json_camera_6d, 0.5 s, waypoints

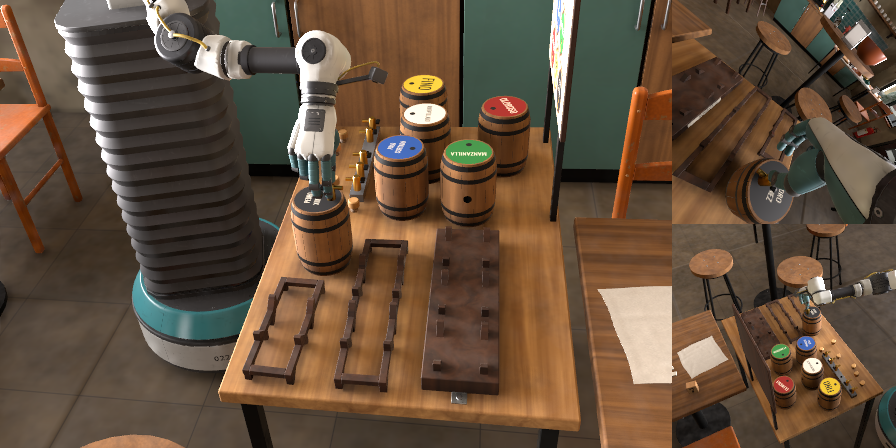R -16 -71 1283, 8 77 63, -19 63 -75, 31, tips 18 25 125, 24 71 125, 6 71 125, -10 40 66, -22 39 60. Base. Camera 918, -10 -79 -60
{"arm": {"position": [-0.016, -0.071, 1.283], "rotation": [0.978, 0.064, -0.198, -0.193, 0.635, -0.748], "gripper": 0.031, "thumb": [0.018, 0.025, 0.125], "index": [0.024, 0.071, 0.125], "middle": [0.006, 0.071, 0.125], "ring": [-0.010, 0.040, 0.066], "little": [-0.022, 0.039, 0.060]}, "base": [0.000, 0.000, 0.000]}

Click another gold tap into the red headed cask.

{"arm": {"position": [0.000, -0.129, 1.332], "rotation": [0.993, 0.020, -0.112, -0.101, 0.605, -0.790], "gripper": 0.026, "thumb": [0.015, 0.026, 0.124], "index": [0.024, 0.068, 0.125], "middle": [0.006, 0.068, 0.125], "ring": [-0.010, 0.040, 0.066], "little": [-0.021, 0.039, 0.059]}, "base": [0.000, 0.000, 0.000]}
